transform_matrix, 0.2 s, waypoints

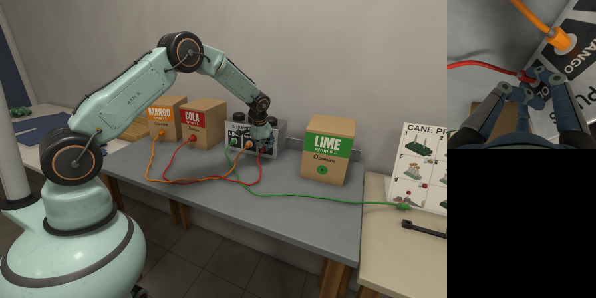R 628 -241 65, 35 0 -94, 94 0 35, 28, tips 0 28 102, 17 8 147, -14 12 146. Base. Camera -274 -561 532, 78 45 -44, 49 -87 -2
matrix: -0.001 0.937 0.349 0.628 1.000 0.002 -0.004 -0.241 -0.004 0.349 -0.937 0.065; gripper: 0.028; thumb: 0.000 0.028 0.102; index: 0.017 0.008 0.147; middle: -0.014 0.012 0.146
base: 0.000 0.000 0.000

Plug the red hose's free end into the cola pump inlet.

matrix: -0.003 0.937 0.349 0.627 1.000 0.004 -0.003 -0.240 -0.004 0.349 -0.937 0.064; gripper: 0.013; index: 0.012 0.009 0.145; middle: -0.008 0.006 0.144
